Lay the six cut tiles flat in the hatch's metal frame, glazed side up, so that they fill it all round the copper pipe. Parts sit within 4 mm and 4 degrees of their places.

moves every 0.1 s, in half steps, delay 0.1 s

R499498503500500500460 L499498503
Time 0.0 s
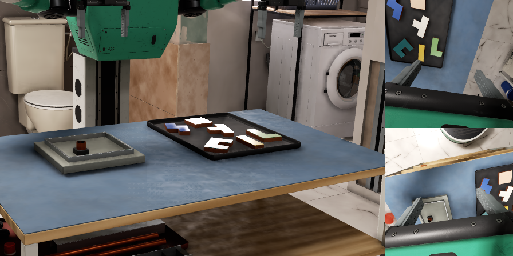C515 R445556676500600501585500552110e353515665 L561551681500600499586500551110e585510771

R514508508 L505498511
R539522514 L511498526
R566540520 L523498542
R587552527 L530500552
R596560530500498500500e603510470 L533500562
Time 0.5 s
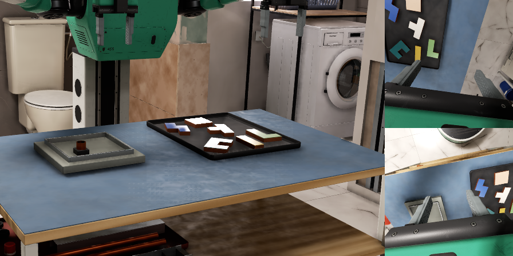C515 R457564679500600501585500552070e366516659 L565551688500600499586500551110e589511778

R596562530e607510476 L534498566
R593564530499498498500e606516482 L536496570
R593566530 L536498574
R595566529499498498500 L536498574
R594566527 L536498570
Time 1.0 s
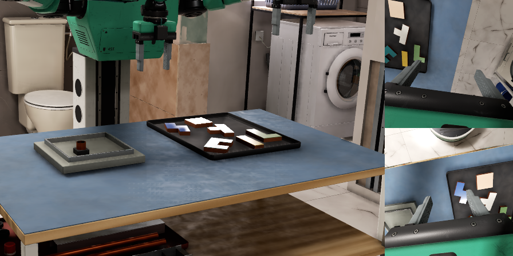C515 R480580686499600501585500553070e389519655 L574551705500600499586500551110e594512793

R592570528499498498500 L534498566
R589572527 L530498561
R583570524e591536515 L525496553e506504548
R571566520 L519496542
R552558515 L510498527
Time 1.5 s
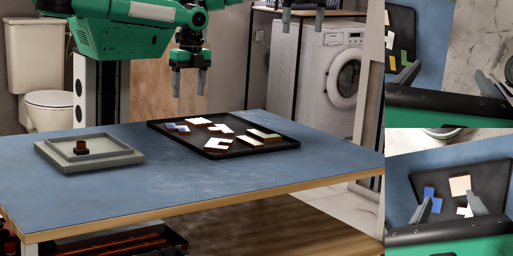C515 R506601694499600500584501554070e421531658 L584551722500600499586500551110e598516812

R531546509 L502498511
R513528502
hold
R498500501499498498500
hold
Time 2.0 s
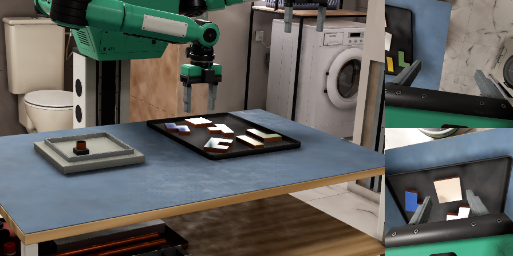C515 R511608695500600500584500555070e425535659 L584551723500600499586500551110e598516813

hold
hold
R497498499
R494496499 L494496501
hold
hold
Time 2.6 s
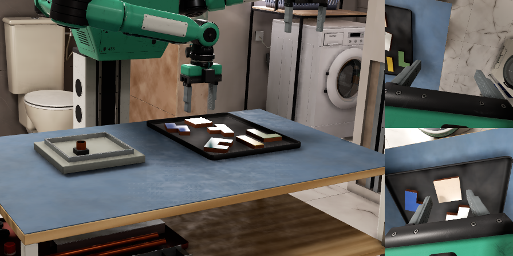C515 R511608695500600500584500555070e425535659 L584551723500600499586500551110e598516813

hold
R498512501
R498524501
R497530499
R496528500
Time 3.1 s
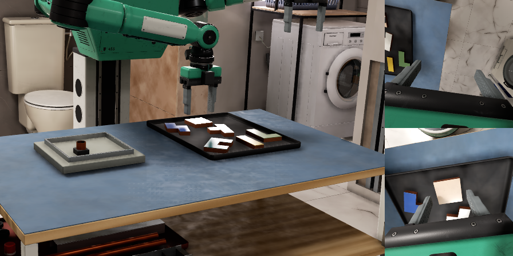C515 R511611695500600500584500555070e425537659 L584551723500600499586500551110e598516813

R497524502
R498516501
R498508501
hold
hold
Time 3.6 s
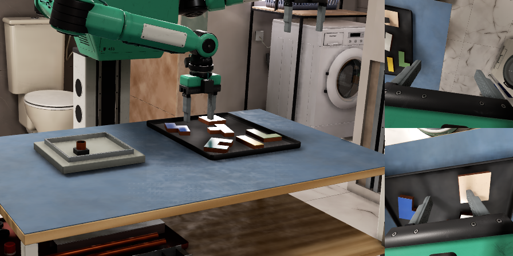C515 R511615695501600500584499555070e425539659 L584551723500600499586500551110e598516813

hold
R496490500
R499474503498502501500
R510464513
R521466522500502500500
R533478534500504500500
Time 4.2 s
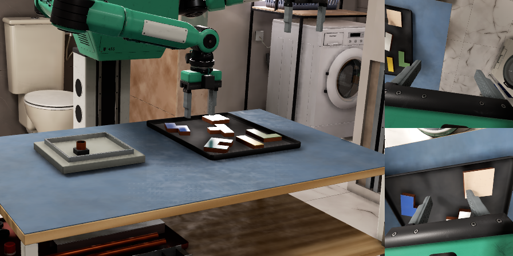C515 R512610696500600500584500554070e428537660 L584551723500600499586500551110e598516813

R538490540500506500500
R532502532
R520510521
R506508510
hold
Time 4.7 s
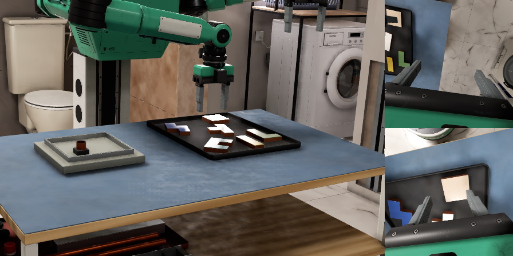C515 R520610704500600500586500552070e437538664 L584551723500600499586500551110e598516813

hold
hold
R508498509
R518498517
R514498515
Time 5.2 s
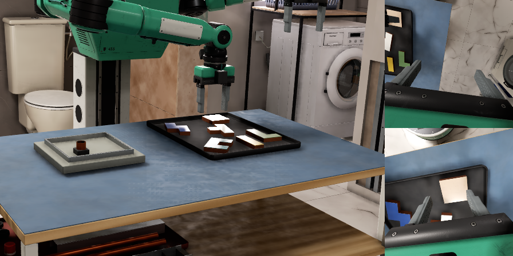C515 R522610705500600500586500552070e439538665 L584551723500600499586500551110e598516813

R503498505499502498500
hold
hold
R498512501
R498524501
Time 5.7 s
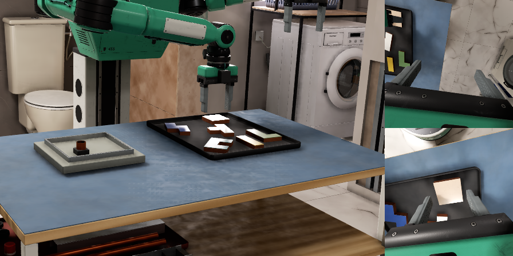C515 R523610706501600499586500551070e440538665 L584551723500600499586500551110e598516813

R497528499
R497522499
R497512502
hold
hold
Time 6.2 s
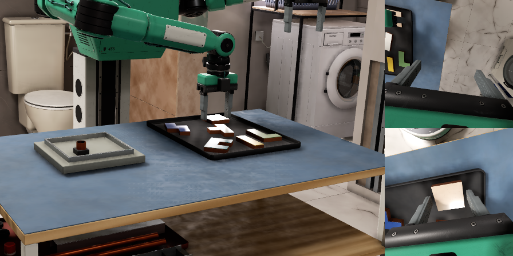C515 R523616706501600499586500551070e440541666 L584551723500600499586500551110e598516813

hold
R497498499500500500460
R497498499500500500460
R498498501500500500460
R498498501500500500490
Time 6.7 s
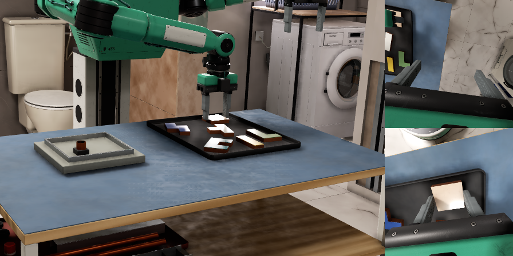C515 R523616706501600499586500551058e440541666 L584551723500600499586500551110e598516813

R496494500500500500490
R492470495500500500490
R486444485500502500500
R468434456500510500500 L496496500
R449438428500520500500
R437452409500532500500e416466467
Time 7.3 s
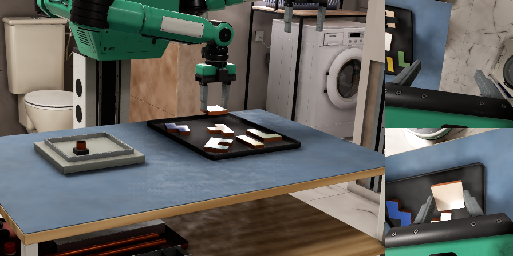C515 R519606700501600499588500547057e431534661 L584551723500600499586500551110e598516813

R433464403500540500500
R433474403500546500500
R432478404500550500500
R430482402500554500500
R430486402500556500500
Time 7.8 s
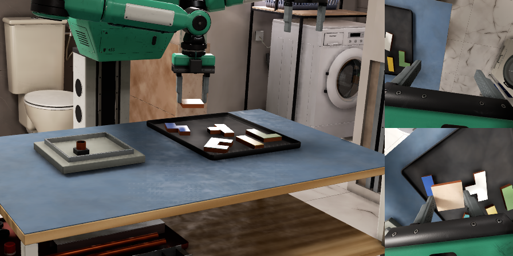C515 R501598674501600500600499508057e407530655 L584551723500600499586500551110e598516813

R431490399500560500500
R431492399500560500500e434496496
R429494400500560500500e438496498
R429498400500560500500e442498501
R432502404498556501500
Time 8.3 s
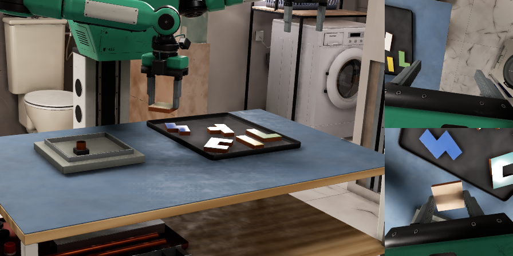C515 R483596647500600500589500454057e388529654 L584551723500600499586500551110e598516813

R432504401497552499500
R432508401499548498500
R434514404500544500500
R440522413500536500500
R448526426498526501500
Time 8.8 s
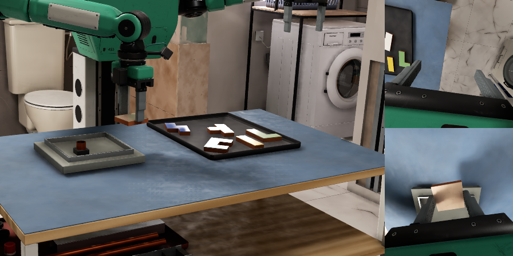C515 R467598622501600500562500422057e379531655 L584551723500600499586500551110e598516813

R463530448498516501500
R481528472
R491518489
hold
hold
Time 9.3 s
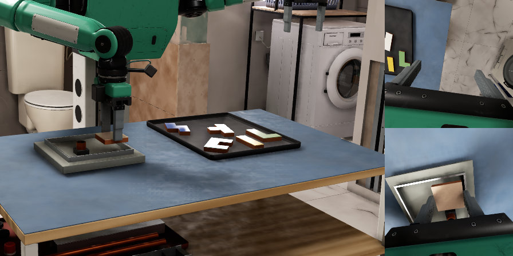C515 R459606610500600500552500414057e377535655 L584551723500600499586500551110e598516813

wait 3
R500498504
hold
hold
R499496503
hold
R501498502
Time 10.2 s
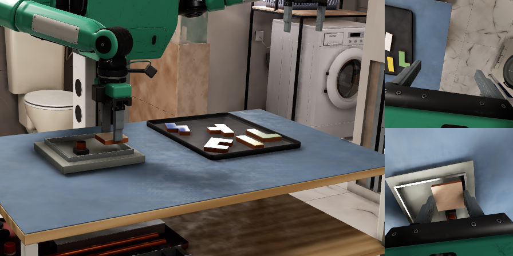C515 R459606610500600499552500414057e377535655 L584551723500600499586500551110e598516813

R502502499
R503506498
R503506498
R503506498498498501500
R503506498
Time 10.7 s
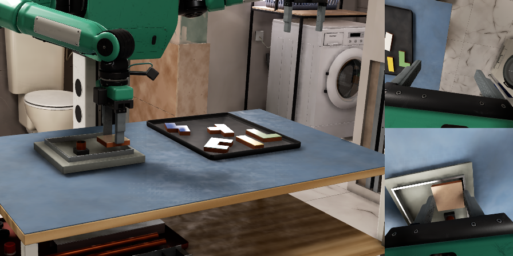C515 R460607610500600499552500415057e378536655 L584551723500600499586500551110e598516813

R502506499
R500506500
R498506501
R498506501
R498504501
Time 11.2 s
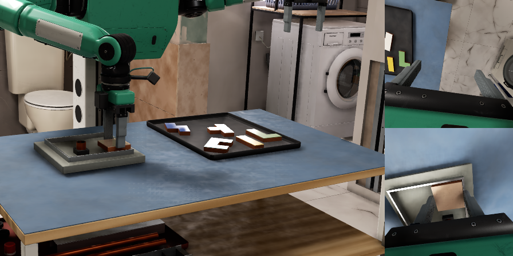C515 R461610609500600499553499415057e379537655 L584551723500600499586500551110e598516813

R498504501
R499502503
R499500503
hold
hold
R498498501500500500512
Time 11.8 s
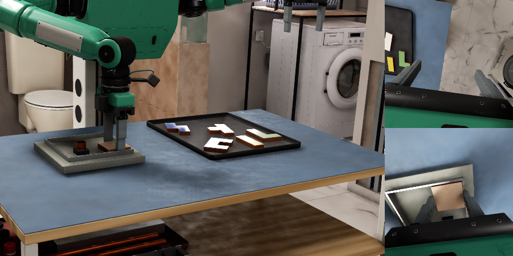C515 R461611609500600499553499415057e379537655 L584551723500600499586500551110e598516813

hold
hold
hold
R500486507
R503462517
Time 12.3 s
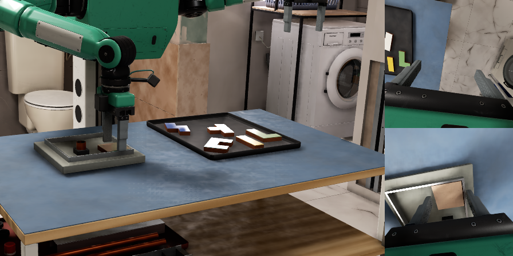C515 R461610609499600499553499415069e379537655 L584551723500600499586500551110e598516813

R513444537499502498500e500468500
R530444568499508498500
R541454594500512500500
R545468608502516499500
R546480610502518499500
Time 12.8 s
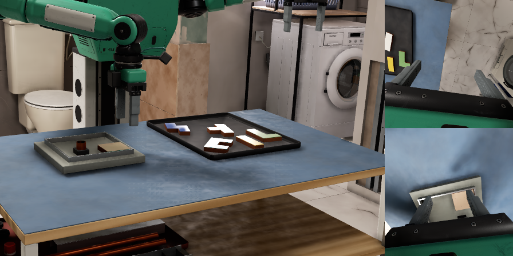C515 R469598628500600498546499411069e379530655 L584551723500600499586500551110e598516813

R547492612502520499500
R549498611502520499500
R548504613502520499500
R547512612502520499500e555498497
R547520607502518499500
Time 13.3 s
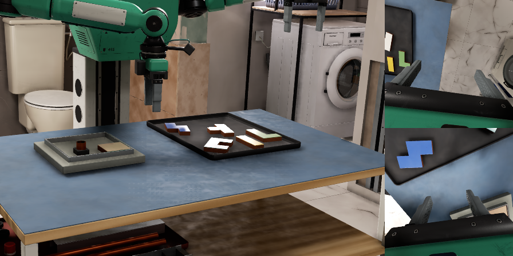C515 R482598657500600499528499404069e389529654 L584551723500600499586500551110e598516813

R544530602500516500500
R537540590500514500500
R527544568502510499500
R514542538
R504532518
